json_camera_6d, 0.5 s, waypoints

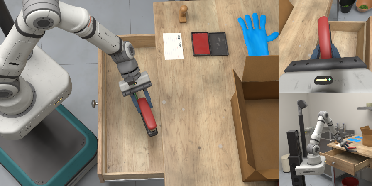R 18 51 1467, 35 87 35, -93 37 2, 35. Camera 1566, 0 -43 -90
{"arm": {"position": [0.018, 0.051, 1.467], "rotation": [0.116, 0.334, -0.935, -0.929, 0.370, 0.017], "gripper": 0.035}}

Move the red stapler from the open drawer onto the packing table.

{"arm": {"position": [0.116, -0.023, 1.487], "rotation": [0.383, 0.315, -0.868, -0.766, 0.634, -0.108], "gripper": 0.020}}
